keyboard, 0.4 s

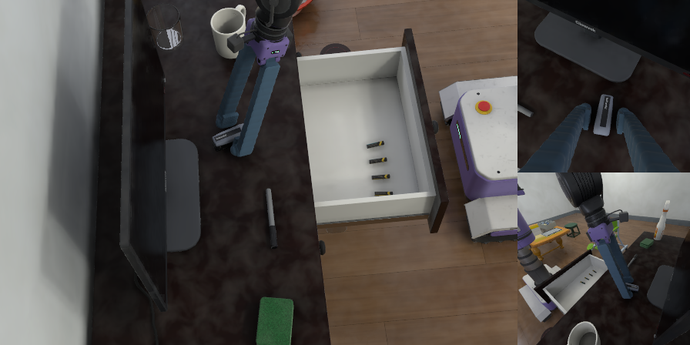R -146 1368 836, -30 94 -15, -44 0 90, 54. Camera 2018, -6 88 47, 100 7 0

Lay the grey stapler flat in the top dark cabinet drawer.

> a1 x28
